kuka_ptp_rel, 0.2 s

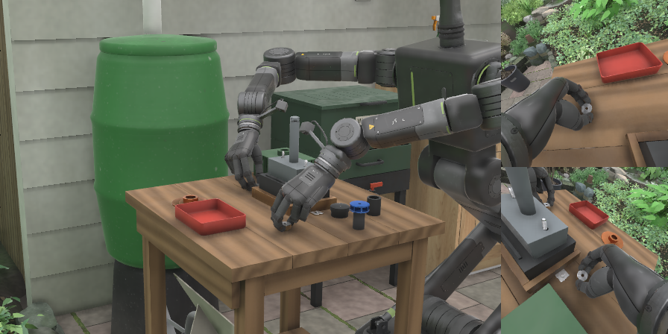R joints 99 49 -102 96 90 -36 28, 562 -133 17, -15 31 -94, 90 43 0, 19, tips 16 30 124, 24 63 125, 6 63 125, -11 43 56, -22 42 51. L joints 105 38 -111 90 56 -45 93, 651 150 18, 9 -33 -94, -96 -26 0, 19, tips 16 -30 124, 24 -63 125, 6 -64 125, -10 -43 56, -22 -42 51. Torso joints 181. Base. Camera 1423 1340 519, -48 -84 -26, -87 50 1

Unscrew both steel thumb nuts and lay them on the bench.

R: GRIP(19.7)
R: SET_thumb({thumb_x -0.4, thumb_y -6.7, thumb_z 0.6})
R: SET_index({index_x 0.6, index_y 4.1, index_z 0.7})
R: SET_middle({middle_x 0.1, middle_y 4.0, middle_z 1.7})
L: PTP_REL {A1 0.02, A2 -0.08, A3 0.08, A4 0.20, A5 -0.29, A6 -0.52, A7 0.71}
L: GRIP(19.7)
L: SET_thumb({thumb_x 0.3, thumb_y 6.1, thumb_z 1.0})
L: SET_index({index_x 1.0, index_y -4.2, index_z 1.0})
L: SET_middle({middle_x 0.0, middle_y -2.9, middle_z 0.8})
